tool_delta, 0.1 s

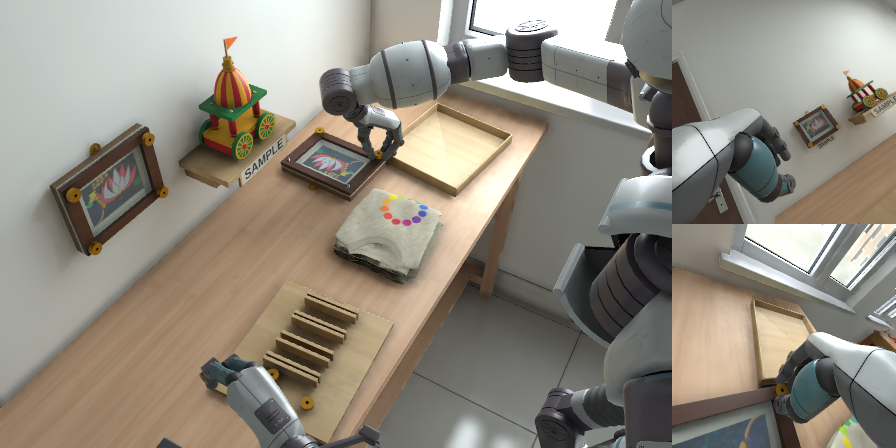R 98 1057 1327, 0 100 1, 96 0 29, 15, tips 21 40 153, 33 77 154, 9 74 154. L -172 865 517, -56 64 53, 46 77 -44, 24, tips 21 -35 153, 30 -80 155, 6 -80 155. Base. Camera 1112, -1 71 71, 100 1 0

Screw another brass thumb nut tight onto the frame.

R498500501499499506486t503515496i499488496m500498499 L500500500500500500499t500500500m500500500 B500500500
